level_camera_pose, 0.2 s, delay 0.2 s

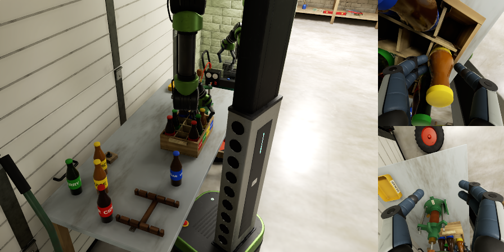R 268 797 1940, 0 100 0, 88 0 -48, 68, tips 0 -43 145, 12 42 147, -12 42 147. L 91 910 1407, -1 100 0, 100 1 -1, 51, tips 0 35 145, 12 -34 146, -12 -34 146. Base. Camera 1040, 1 56 83, 100 -2 0
R567699735500600500588500452068t500500500i500500500m500500500 L523727602499600500600501499051t500500500i500500500m500500500 B500500500

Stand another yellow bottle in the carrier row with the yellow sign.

L521706601499600500600501505053t500501500i500499500
